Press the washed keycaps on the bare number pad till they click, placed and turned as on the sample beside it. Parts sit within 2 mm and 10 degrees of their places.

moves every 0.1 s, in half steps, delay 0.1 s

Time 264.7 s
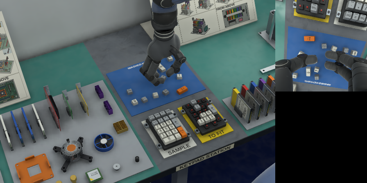C546 R511765527501600499415500447019t500479659i515519660m485520660e612637508

R452522597
R460520585
R472516557
R479510534
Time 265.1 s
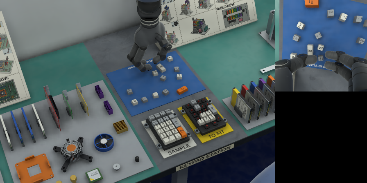C546 R501770548501600498415500448019t500479659i515519660m485520660e597644506

R489504513504500500500
R497498501
hold
hold
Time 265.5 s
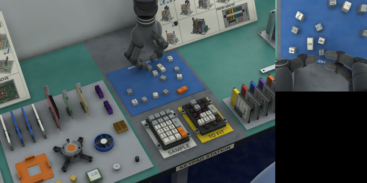C546 R499771551501600500415501448019t500479659i515519660m485520660e592646505

R498506495
R499514493
R498518495500502500500
R499516497
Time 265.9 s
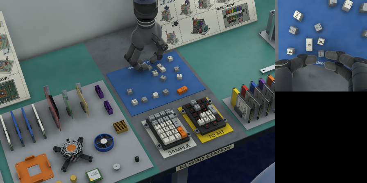C546 R499774550501600500414501448019t500479659i515519660m485520660e592648505

R500510496
hold
hold
hold
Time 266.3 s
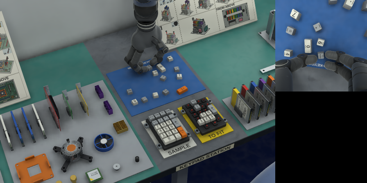C546 R499776550501600500414501449019t500479659i515519660m485520660e592649505

R498496499500498500500
R498494499
R499494497500498500500
hold
hold
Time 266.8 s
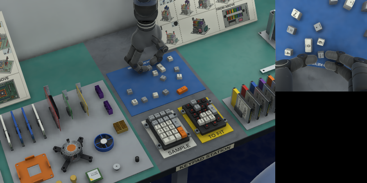C546 R499775550500600500415500447019t500479659i515519660m485520660e592649505

Rt500504500i500496500m500496500
Rt500505500i500495500m500495500
Rt500505500m500495500
Rt500504500i500495500m500495500
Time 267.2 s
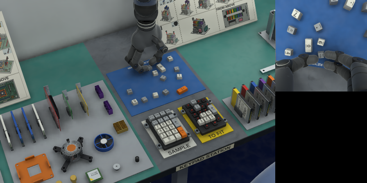C546 R499775550500600500415500447012t500482659i515516660m485517660e592649505

Rt500499500i500500501m500495500
Rm500495500
Ri500500499m500495500
Rm500495500
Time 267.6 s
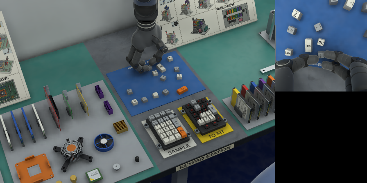C546 R499775550500600500415500447008t500482659i515515661m485511660e592649505

Rt500502499i500498499m500500499
Rt500504498i500496499m500500499
Rt500506500i500495500m500498500
Rt500502499i500499499m500499500
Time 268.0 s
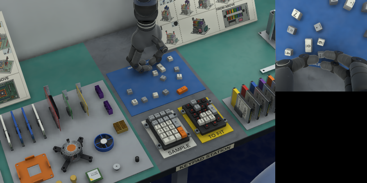C546 R499775550500600500415500447007t500483659i515515660m485509659e592649505

R497492496t500503498i500497498m500498499
R498484495t500503497m500498499
R498474495t500504498i500495498
R499468493e498482495
